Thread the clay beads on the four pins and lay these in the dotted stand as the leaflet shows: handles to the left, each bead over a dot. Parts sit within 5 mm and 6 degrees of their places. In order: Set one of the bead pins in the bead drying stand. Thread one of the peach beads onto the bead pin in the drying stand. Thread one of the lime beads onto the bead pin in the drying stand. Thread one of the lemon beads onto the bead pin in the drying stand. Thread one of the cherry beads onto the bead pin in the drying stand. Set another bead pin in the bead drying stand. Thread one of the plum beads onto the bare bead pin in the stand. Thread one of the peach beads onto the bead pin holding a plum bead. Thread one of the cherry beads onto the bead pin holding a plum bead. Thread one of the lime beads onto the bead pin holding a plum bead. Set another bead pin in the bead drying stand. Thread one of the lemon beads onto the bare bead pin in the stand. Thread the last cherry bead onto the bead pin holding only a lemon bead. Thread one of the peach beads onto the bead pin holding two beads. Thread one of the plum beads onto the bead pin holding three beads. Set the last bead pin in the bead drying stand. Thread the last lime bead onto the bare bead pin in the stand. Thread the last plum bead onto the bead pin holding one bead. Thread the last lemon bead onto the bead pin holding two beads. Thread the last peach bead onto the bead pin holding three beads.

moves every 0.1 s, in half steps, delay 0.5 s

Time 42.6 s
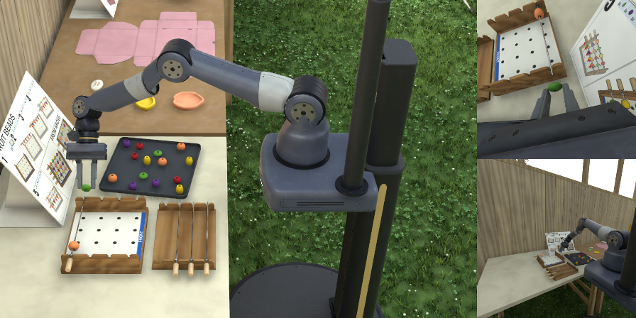C536 R398827652503575434400500497026e465734679

hold
R503500496
hold
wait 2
R502496499
R502496495
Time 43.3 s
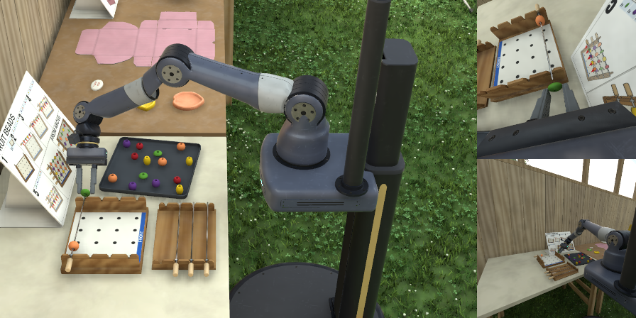C536 R398829650502571429400500497026e465737679

R503496488
R503498483
R503498483
R503496483
R502488490503498501500
R503480496507498501500
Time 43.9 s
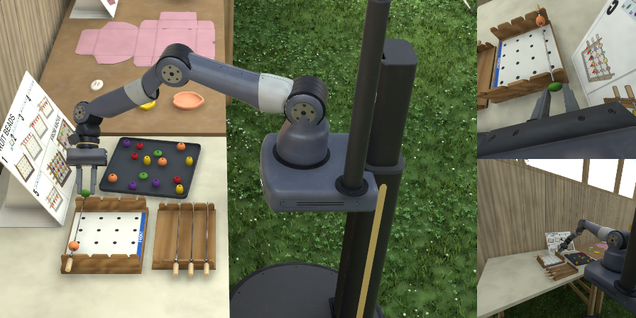C536 R398828649502571429400500497026e465737679

R502472499512500501500
R503470496512500501500
R501474488509500500500
R502482481506500499500
R502492472504500500500
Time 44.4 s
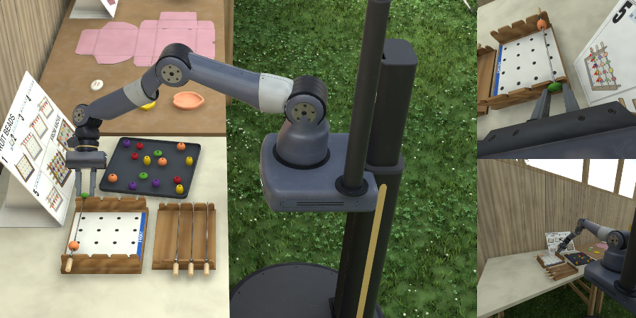C536 R398827645502571430400500497026e465735676

R502502468
R502516468494500501500
R503528465487500500500
R503530461487500500500
R503524454487500500500
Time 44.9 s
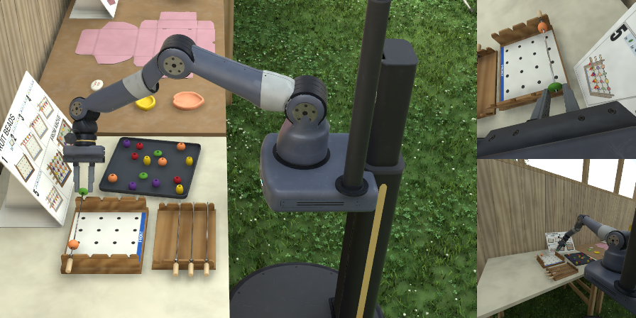C536 R399821642502577436400500497026e466727673

R502514444
R504504434
R505498427
R505498427
R503500437
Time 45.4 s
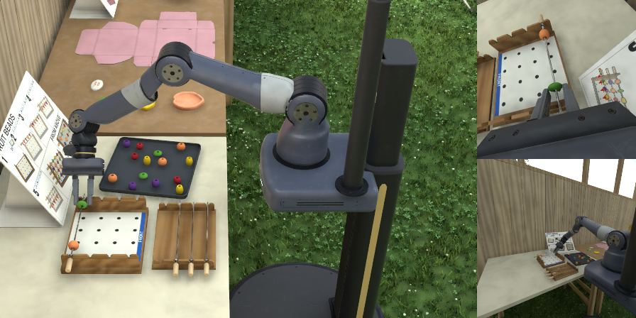C536 R399826632502573432400500497026e465731669

R502498453
R501498475
hold
R503498501
hold
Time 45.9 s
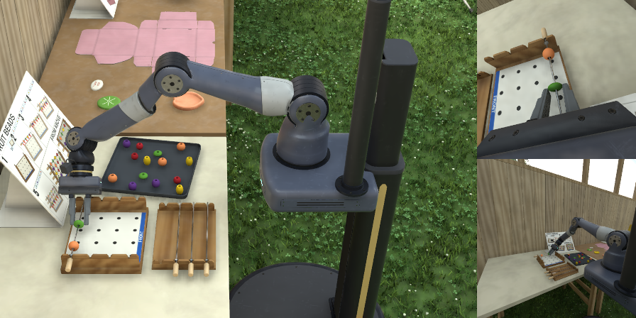C536 R399828614502571429400500497026e464733659

R503498501500500500514
R503498501500500500508
R501498502
hold
R503494501
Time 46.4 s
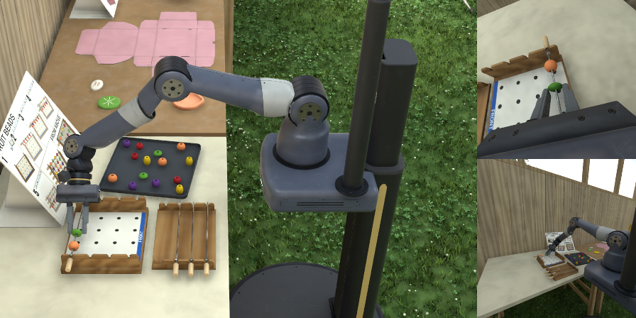C536 R400828607502571429400500497026e464733655

R503474501503500501500
R503450505507500501500
R508434521516500501500
R516436539525500501500
R525458557531498501500
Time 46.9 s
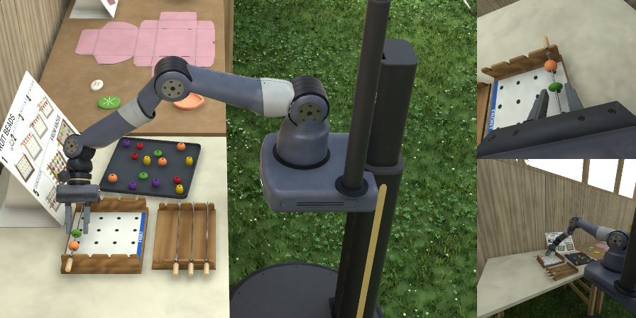C536 R400828607502571429400500497034e464733655

R530482572536498501500
R531496578536500501500
R532498580536500501500
R532498580536498501500
R532498580537498502500
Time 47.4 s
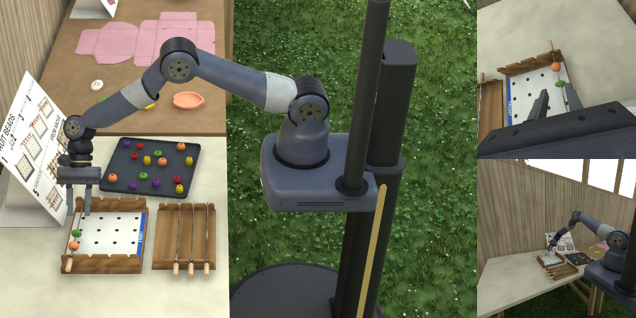C536 R402815613501580440400499497034e468719655

R531498578537500502500
R531498578538500500500
R531498578536500501500
R533498578536500501500
R533498579538500500500
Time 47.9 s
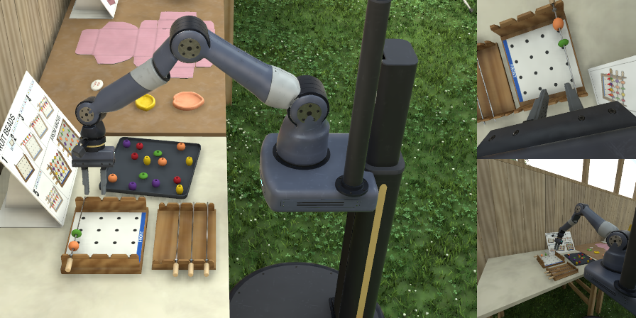C536 R410814635501595470400499496034e475706657

R532498576538498502500
R532498576537498502500
R532498576536500501500
R533504578536500501500
R532510576536500501500
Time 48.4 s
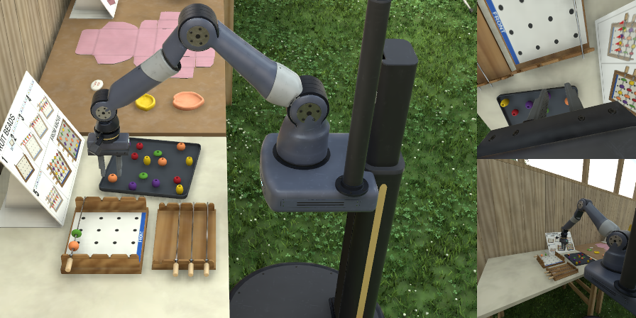C536 R418813656499600504400500496034e481698658

R532516576536500501500
R533524578537500502500
R533534579538500502500
R533540578536500501500
R527538562529500500500
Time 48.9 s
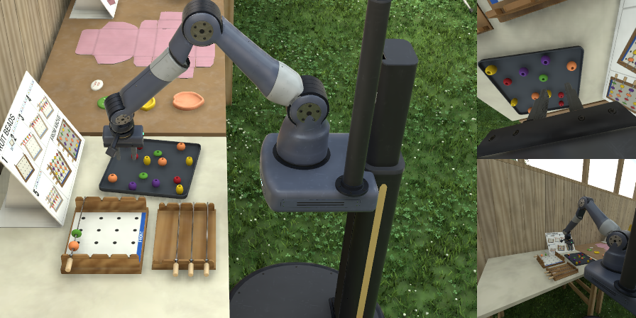C536 R426814677498593537400499495034e483695659

R522530545522500500500
R512516525
hold
hold
hold
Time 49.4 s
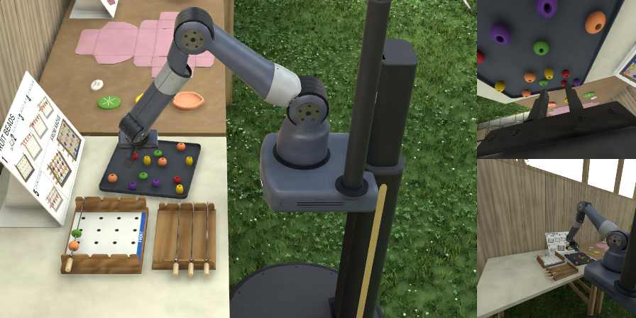C536 R434822698496576565400500495034e478702661

R503516501500500500496
R501532502
R501536502
R503534501
R503528501
R500522500
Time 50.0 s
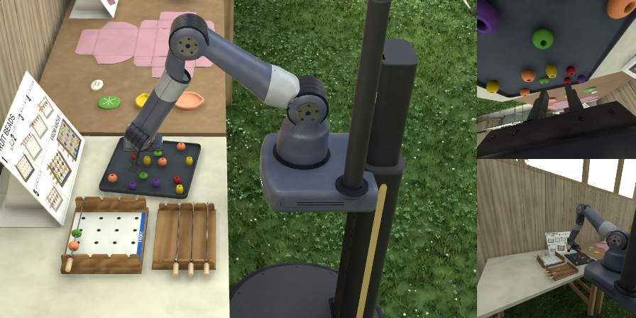C536 R436825702496571570400500495034e475706662

hold
R503502501
hold
hold
R502498499500500500470
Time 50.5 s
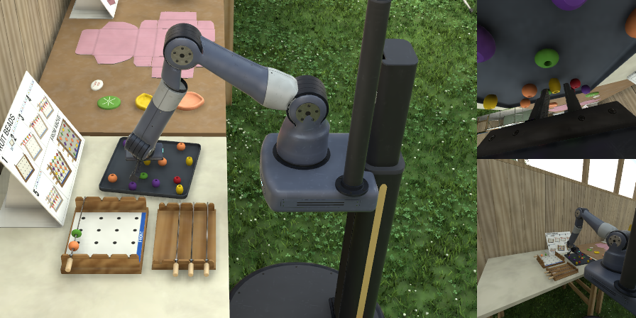C536 R436834702496571570400500495030e471714662

hold
hold
hold
R501494502
R501472502494500501500
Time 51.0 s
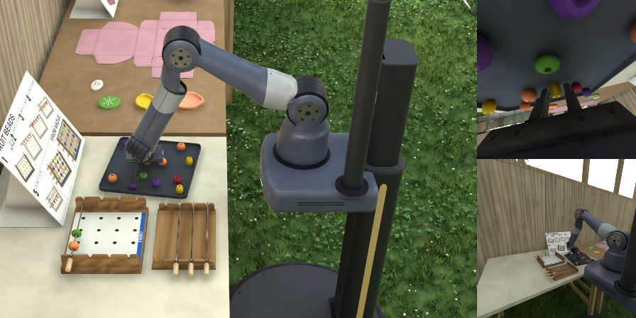C536 R436836702496571570400500495030e470715662

R501448502487500500500
R496430495480500501500
R484424485475500499500
R460444462472500498500
R439476438471500499500
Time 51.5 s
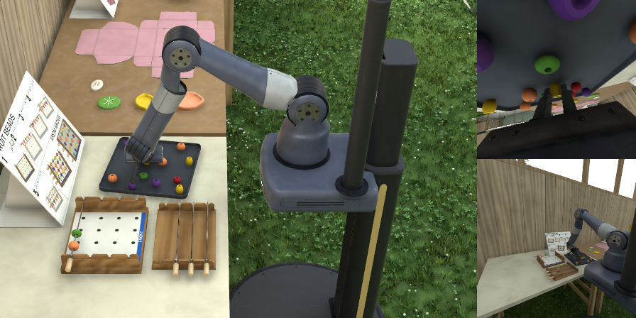C536 R436835702496571570400500494020e470715662

R428494428469502499500
R426500429469502499500
R427500426469500499500
R429500425469500499500
R431502429467500500500
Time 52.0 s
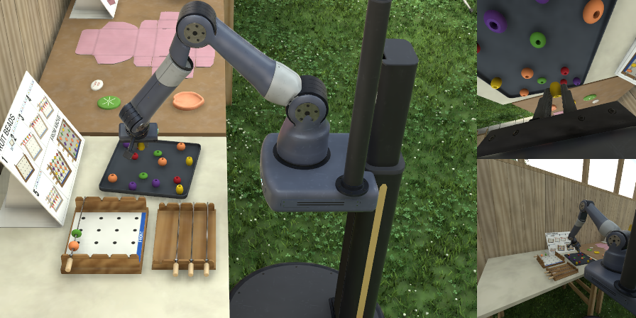C536 R431819698497583555400500494020e480699665

R439504436467500500500
R458506449464500499500
R474510459462502498500
R484512470462502500500
R490514474462500500500
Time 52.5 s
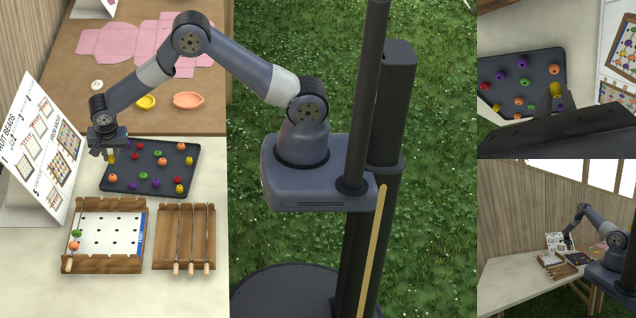C536 R411818677499596529400500495020e475705662

R493514477463500498500
R496514478463502498500
R499514479462502498500
R499512479462502500500
R501512479464500499500
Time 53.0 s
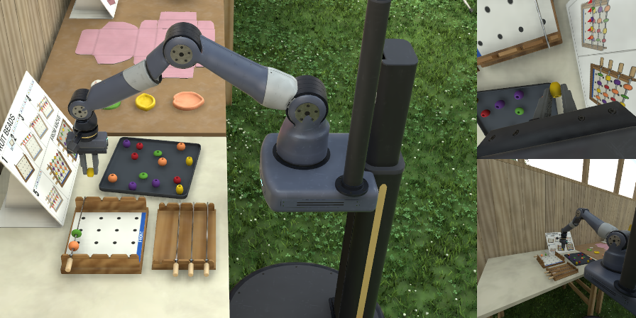C536 R399820663500600495400499496020e470714665

R501512479462500498500
R502514481462502498500
R502512481464502499500
R503510483471500499500
R503506488479500499500
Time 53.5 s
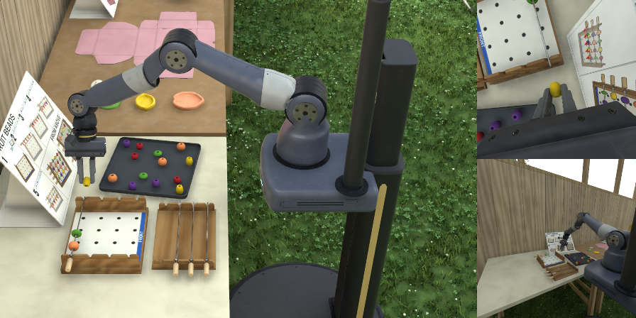C536 R398824656501592461400499496020e468723672

R502502495488500499500
R502500499496500500500
hold
hold
R502496495
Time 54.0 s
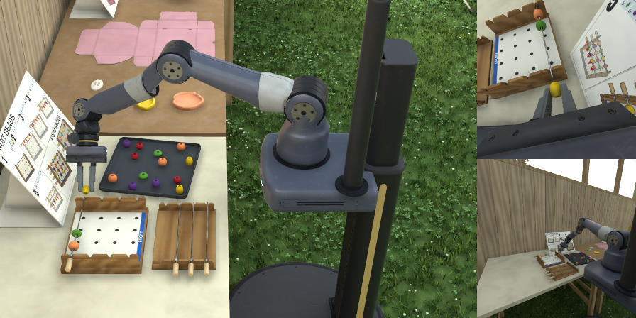C536 R398828651502574433400500497020e465735679

R504496489
R505498487
R504498485
R501498484
R501496484
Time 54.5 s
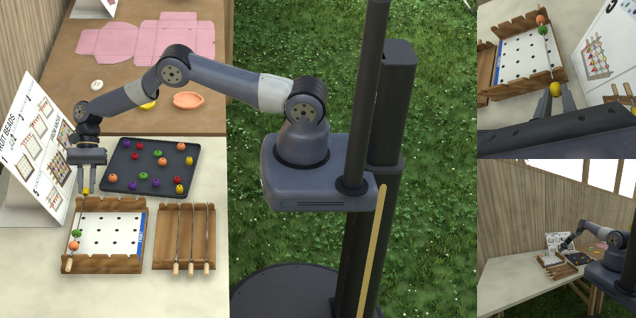C536 R398829650502571429400500497020e465738680

R503488488504500500500
R502478495507500501500
R502472499510500502500
R503470496511500499500
R504474489509500500500
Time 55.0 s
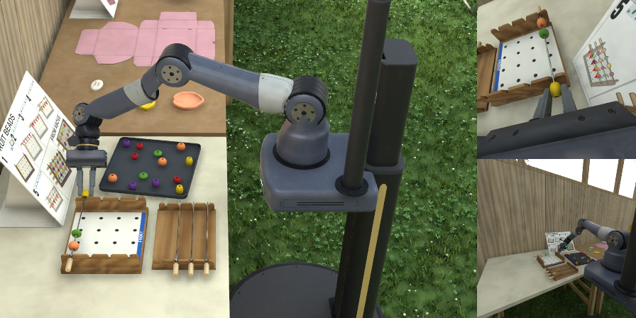C536 R398828646502571429400500497020e465736678

R502484481507500501500
R502494472
R502502468500500500500
R502516466493500499500
R503526465488500499500
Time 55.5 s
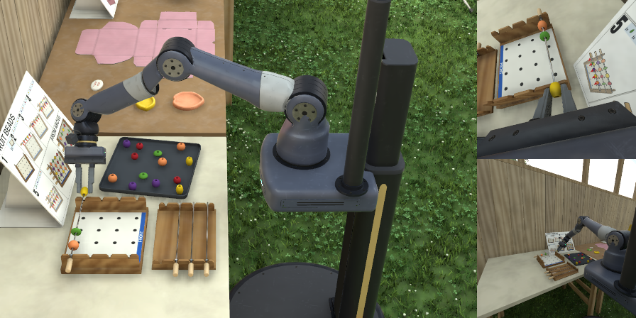C536 R399823645502575434400500497020e466729675

R504530463487500500500
R502524457487500502500
R502514448
R504504443
R504500452
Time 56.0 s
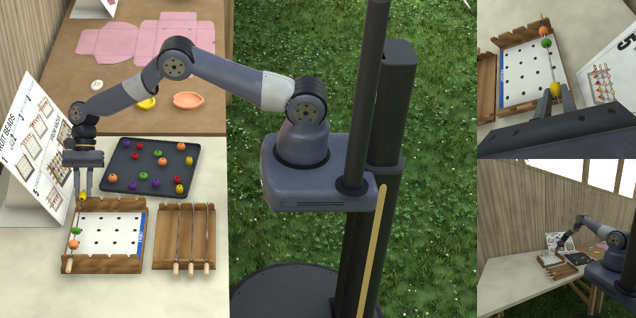C536 R399823637502576435400500497020e466727670

R502498463
R502498481
hold
hold
hold
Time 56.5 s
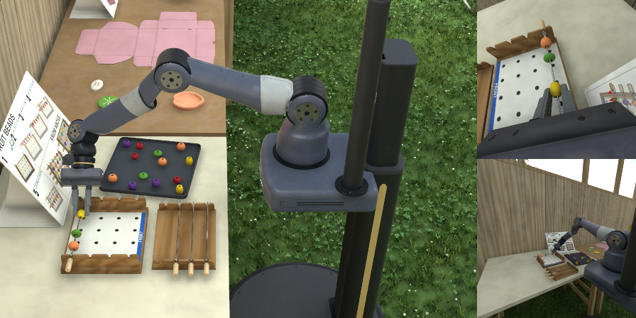C536 R399828624502571430400500497020e464733664

hold
hold
hold
hold
hold
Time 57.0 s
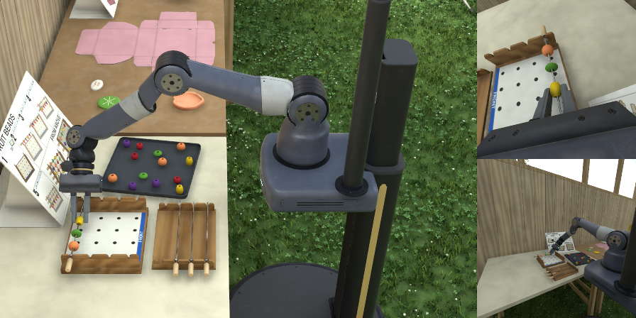C536 R399828619502571430400500497020e464733662

R503498501500500500515
R502498499500500500511
hold
hold
hold
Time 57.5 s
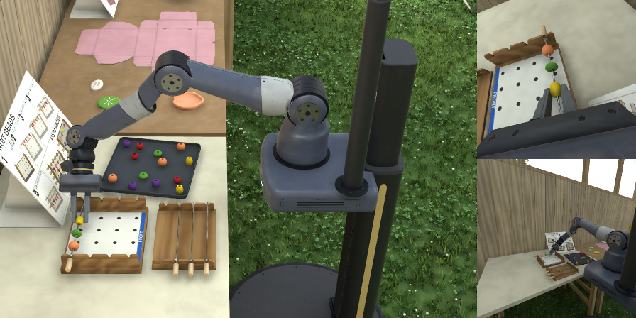C536 R399828619502571430400500497020e464733662

R501480502
R502452504504500500500
R512436512516500501500
R528436526528500502500
R541454540534500502500
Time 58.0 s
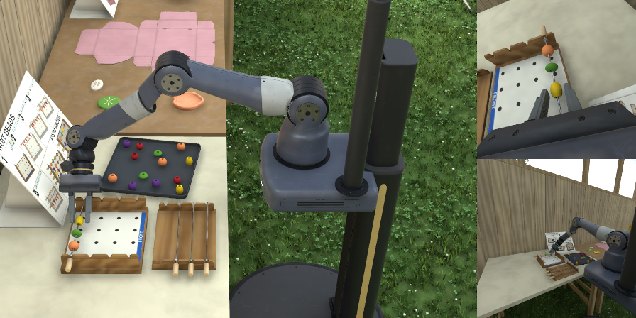C536 R399828618502571430400500497031e464733661

R550478549538498500500
R556494553538498500500
R558496557538500502500
R558498557540500501500
R557498555540498501500
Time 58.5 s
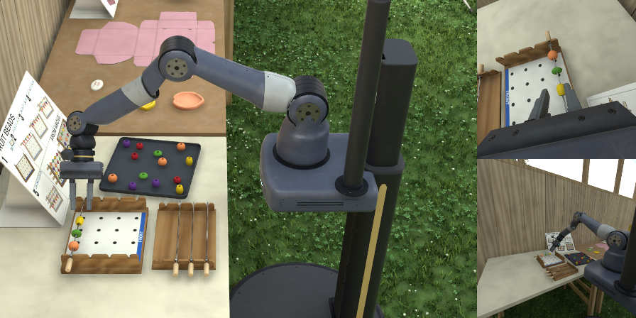C536 R402817621501579438400499497031e468719660

R557498555540498501500
R557498555538500502500
R556498553538500502500
R557498555539500499500
R556498553539500499500
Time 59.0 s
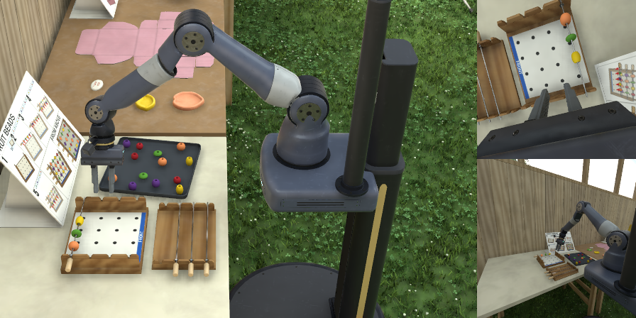C536 R416814636500595469400499497031e479701658

R556500553540498501500
R557504555540498501500
R557508555538500502500
R559514554540500501500
R559520554540500501500
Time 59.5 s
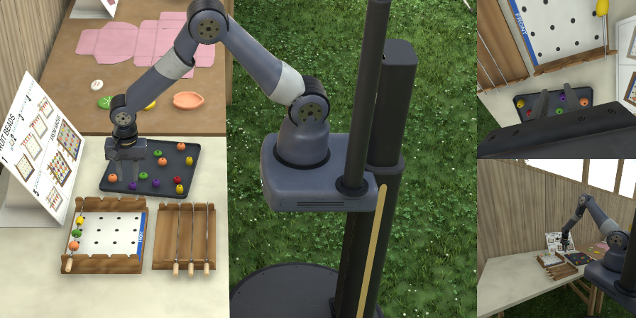C536 R431813651499600505400499496031e487691655

R557528555538500502500
R560536556538500502500
R551536547534500502500
R540532538529500500500
R526520523518500500500
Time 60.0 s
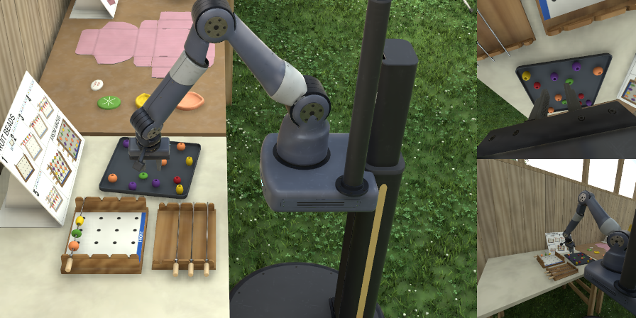C536 R446815665497591541400499495031e490688650

R513506509
hold
R501498502
R501500502
hold
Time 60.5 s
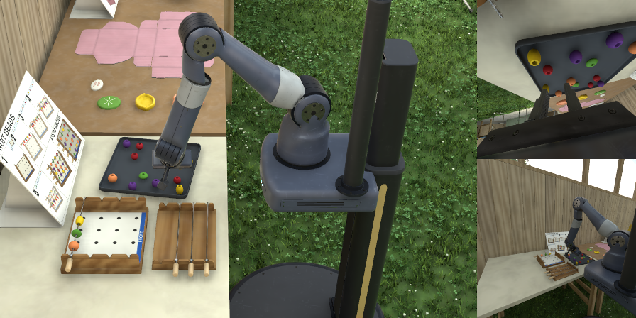C536 R460824679496573568400500495031e482699644

R501500502
R502500504
hold
R501500502
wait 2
R500516500
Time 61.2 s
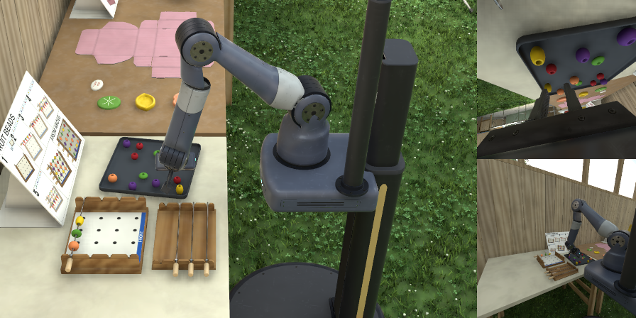C536 R461825680496571571400500495031e481700644

R500532500
R501538502
R503536501
R502530499
R502522499
R503512501
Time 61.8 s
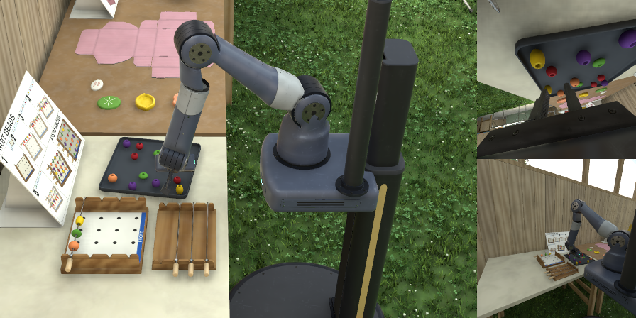C536 R461828680496571571400500495031e480702643

hold
R501498502
hold
hold
hold
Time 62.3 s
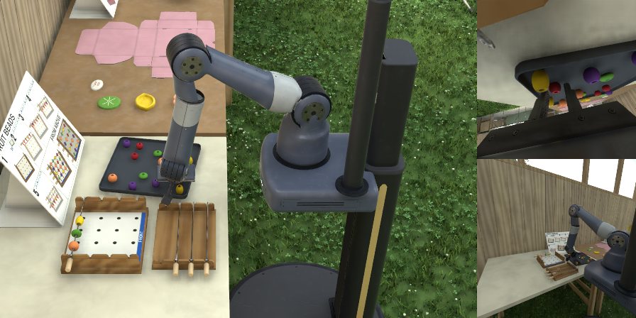C536 R461836680496571571400500494031e475710642

hold
R500498500
hold
R501498502
hold
hold
R503498501500500500469
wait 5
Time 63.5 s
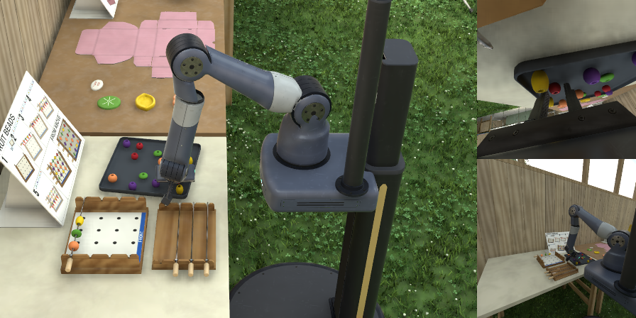C536 R461836680496571571400500494031e475710642

R501486502496500500500
R501460502488500499500
R502434504479500499500
R502416504473500499500
R493414499469502499500
R477424493466502498500
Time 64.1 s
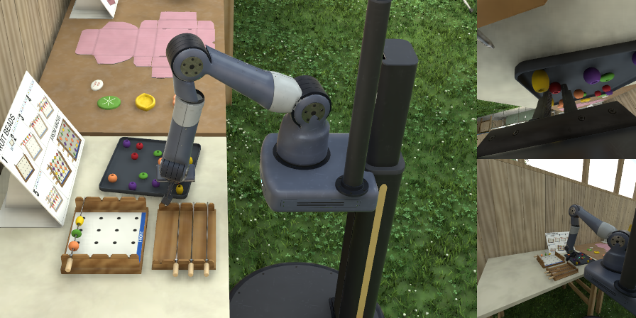C536 R461836680496571570400500494022e475710642

R453448485466500498500
R428478474464500499500
R411496467462500498500
R407502467462500498500
R405502463462500498500
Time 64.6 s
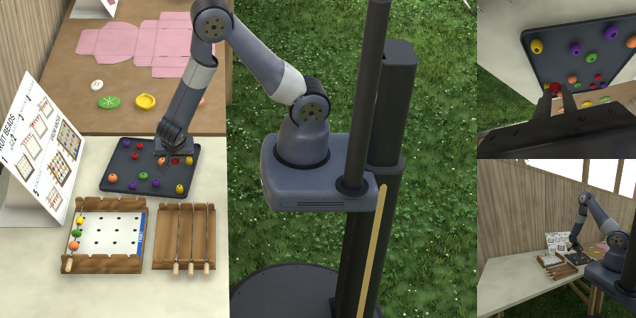C536 R459816680497585552400499495022e489689653

R407504462462500500500
R408504464461500501500
R408504464460500499500
R407506462462500498500
R407506462462500498500
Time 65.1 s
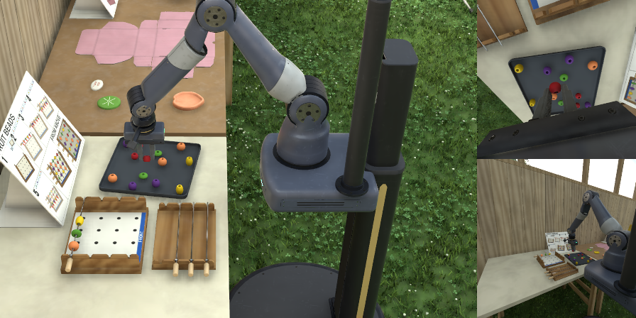C536 R438812672499598520400500496022e491686661

R419510465462502498500
R438518468460502499500
R461528474462500500500
R479538479462500500500
R491544480462502498500
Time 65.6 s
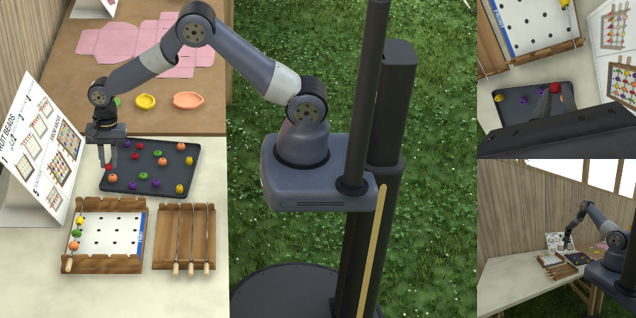C536 R411813661501599483400500496022e479700667

R499546483462502498500
R502542486466502498500
R503534488472500498500
R505522491482500500500
hold
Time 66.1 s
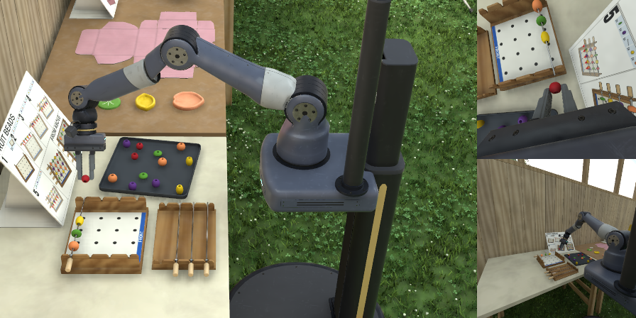C536 R398820653501586449400499496022e469720673

R503500501498500501500
hold
hold
R502498495
R504500489
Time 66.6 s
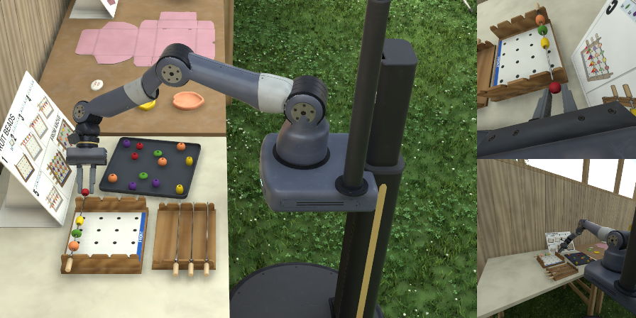C536 R398829650502571429400500497022e465737679

R504500485
R503498483
R503496483
R501496484
R502490490504500498500
